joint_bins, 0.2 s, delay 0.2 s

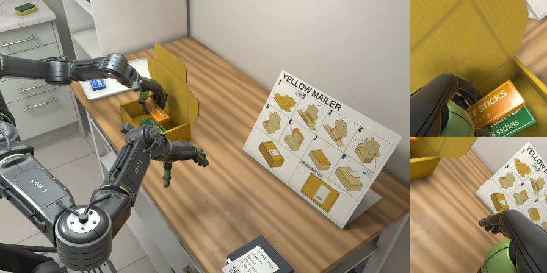R joints 73 78 -81 125 52 -56 45, 452 -300 982, 8 -6 -100, 98 20 6, 96, tips 15 -13 123, 21 106 124, 4 106 126, -13 107 122, -28 103 103. L joints 57 17 -58 99 26 -95 58, 533 34 965, 0 0 -100, -100 0 0, 40, tips 15 -21 124, 21 -75 125, 4 -78 124, -13 -76 121, -27 -74 109. Torso joints 460. Base. Camera 80 -977 1761, 42 64 -65, 83 -55 0

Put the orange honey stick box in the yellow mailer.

128 128 128 128 128 128 128 255 128 128 128 128 128 128 128 128 128 128 128 128 128 128 128 121 128 125 124 122 137 129 68 128 128 128 128 128 128 128 128 128 128 128 128 128 128 128 128 128 128 128
